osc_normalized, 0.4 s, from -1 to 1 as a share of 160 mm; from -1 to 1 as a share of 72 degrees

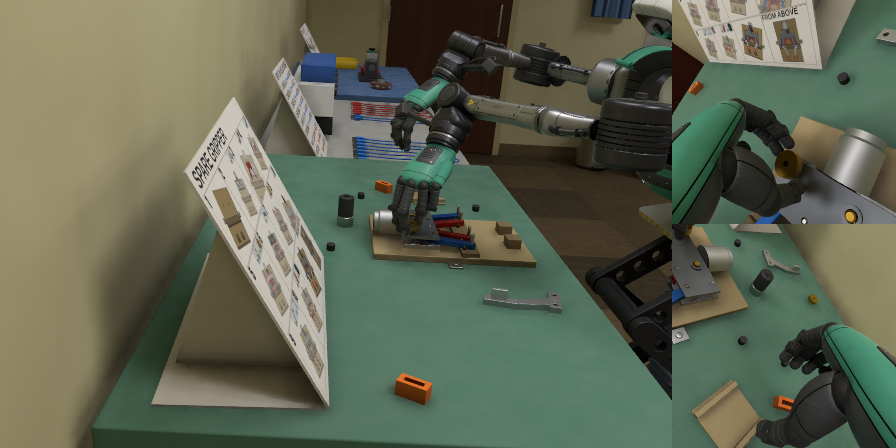R 556 -152 127, 0 -1 -100, 86 51 -1, 67, tips 15 6 125, 21 88 126, 4 88 126, -12 88 122, -28 90 109. L 601 147 56, 0 -1 -100, -58 -81 0, 32, tips 15 -23 124, 23 -70 125, 7 -70 125, -10 -40 66, -22 -40 59. Base. Camera 747 1239 446, -1 -94 -35, -100 -1 5

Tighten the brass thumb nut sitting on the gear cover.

[0.000, 0.000, 0.000, 0.000, 0.000, 0.000, -0.38, 0.000, 0.000, 0.000, 0.000, 0.000, 0.000, 0.000, 0.000, 0.000, 0.000, 0.000, 0.000, 0.000, 0.000, 0.000, 0.000, 0.000, 0.000, -0.002, 0.002, 0.007, 0.41, -0.001, -0.016, 0.001, 0.000, 0.010, 0.007, 0.000, 0.025, 0.000, 0.000, 0.000, 0.000, 0.000, 0.000, 0.000, 0.000, 0.000, 0.000]
